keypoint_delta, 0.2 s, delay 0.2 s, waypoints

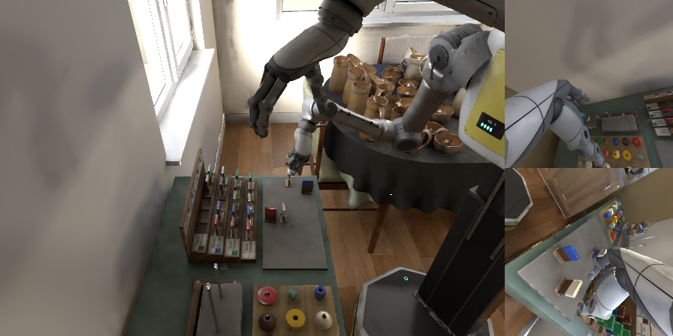R 113 788 957, -48 87 14, -1 15 -99, 30, tips 13 19 134, 16 83 136, 7 47 80, -11 44 71. L 53 290 489, 0 100 0, 91 0 41, 104, tips 9 10 133, 25 -112 135, 6 -113 135, -11 -113 131. Base. Camera 888, -2 64 77, 100 3 0

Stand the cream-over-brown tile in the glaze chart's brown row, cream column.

R500524500500501492500498509t501505500i500493500m500500499r499500500 L500500500500500500500500500 B501500500
